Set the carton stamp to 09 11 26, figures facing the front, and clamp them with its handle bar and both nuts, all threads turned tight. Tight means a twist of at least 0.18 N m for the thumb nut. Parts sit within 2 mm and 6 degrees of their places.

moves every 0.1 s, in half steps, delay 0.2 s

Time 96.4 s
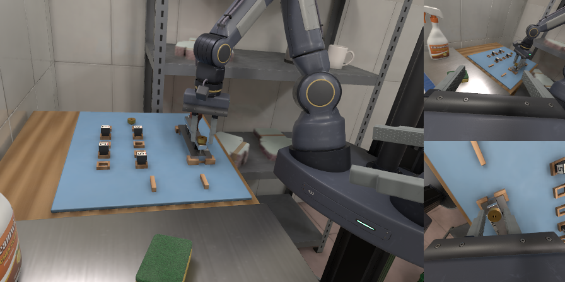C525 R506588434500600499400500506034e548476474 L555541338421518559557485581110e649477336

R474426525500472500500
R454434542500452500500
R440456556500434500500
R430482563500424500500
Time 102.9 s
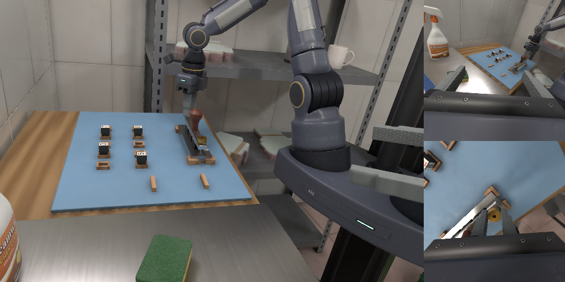C525 R494588477500600500539500592024e554481490 L555541338421518559557485581110e649477336

hold
R503502500500544500500
R503502500500588500500
R503502500500606500500
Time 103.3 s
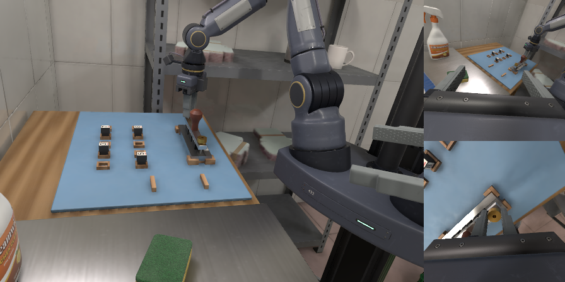C525 R494588477500600500542500591024e554481491 L555541338421518559557485581110e649477336

R503502500500608500500
R503502500500610500500e497496490
R503502500500610500500
R500502500500610500500
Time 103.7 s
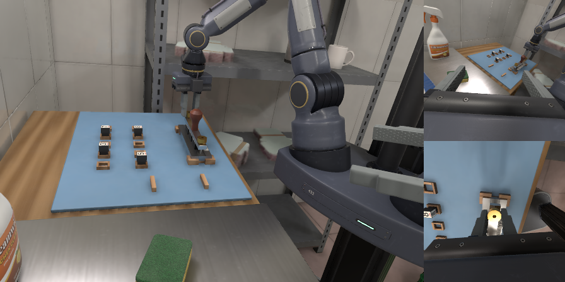C525 R494588477500600500594500535024e553479486 L555541338421518559557485581110e649477336

R500502500500608500500
R500502500500608500500
R503502500500608500500
R501502502500608500500
